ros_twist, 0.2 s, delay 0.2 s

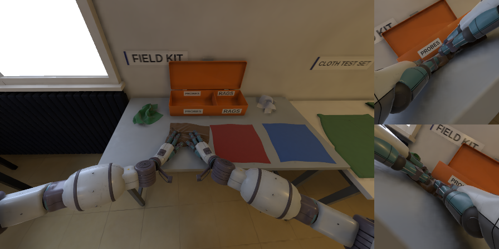R 631 -65 767, 40 14 -91, 87 28 42, 35, tips 73 128 90, 37 178 118, 6 189 126. L 626 92 763, 40 -12 -91, -87 26 -42, 37, tips 73 -128 92, 37 -178 118, 6 -192 124. Base. Head 0 45. Camera 194 0 1449, 71 0 -71, 0 -100 0

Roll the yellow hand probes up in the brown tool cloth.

right_twist: {linear: {x: 0.000, y: 0.000, z: 0.000}, angular: {x: 0.00, y: 0.00, z: 0.00}}
right_gripper: {position: 0.035}
right_thumb: {thumb_x: 0.006, thumb_y: 0.001, thumb_z: 0.000}
right_index: {index_x: 0.000, index_y: 0.000, index_z: 0.000}
right_middle: {middle_x: 0.000, middle_y: 0.000, middle_z: 0.000}
left_twist: {linear: {x: 0.000, y: 0.000, z: 0.000}, angular: {x: 0.00, y: 0.00, z: 0.00}}
left_gripper: {position: 0.034}
left_thumb: {thumb_x: -0.006, thumb_y: -0.001, thumb_z: 0.000}
left_index: {index_x: 0.005, index_y: -0.001, index_z: 0.000}
left_middle: {middle_x: -0.003, middle_y: 0.008, middle_z: 0.013}
cmd_vel: {linear: {x: 0.000, y: 0.000}, angular: {z: 0.00}}
head: {pan: 0.00, tilt: 0.00}
